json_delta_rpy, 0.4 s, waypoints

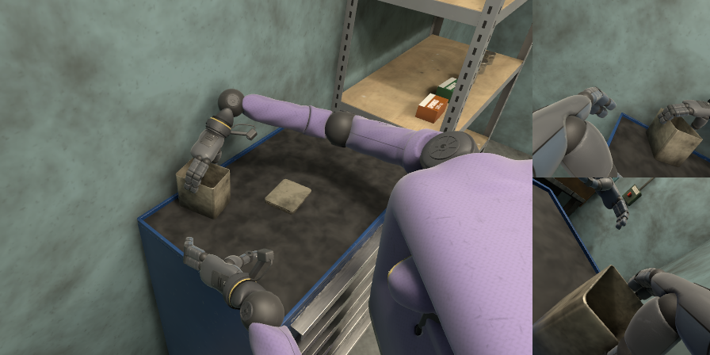R 565 -455 89, 28 9 -96, 46 86 21, 83, tips 17 -8 105, 26 93 105, 7 93 105. L 511 -193 120, -16 -90 -41, -98 19 -3, 83, tips 17 28 93, 26 -109 95, 7 -109 95. Camera 486 367 783, -8 -76 -65, -100 7 3

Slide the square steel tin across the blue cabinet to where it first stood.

{"right": {"position": {"x": 0.8, "y": -0.5, "z": 1.3}, "rotation": {"roll": -0.1, "pitch": 0.0, "yaw": -0.1}, "grip": 0.90, "thumb": {"thumb_x": 0.2, "thumb_y": 1.1, "thumb_z": 0.4}, "index": {"index_x": 0.0, "index_y": -2.1, "index_z": 0.2}, "middle": {"middle_x": 0.0, "middle_y": -1.6, "middle_z": 0.2}}, "left": {"position": {"x": 0.2, "y": 0.2, "z": 0.7}, "rotation": {"roll": 0.3, "pitch": 0.3, "yaw": 0.0}, "thumb": {"thumb_x": 0.1, "thumb_y": -0.2, "thumb_z": 0.2}, "index": {"index_x": 0.0, "index_y": -0.6, "index_z": -0.4}, "middle": {"middle_x": 0.0, "middle_y": -0.7, "middle_z": -1.1}}}
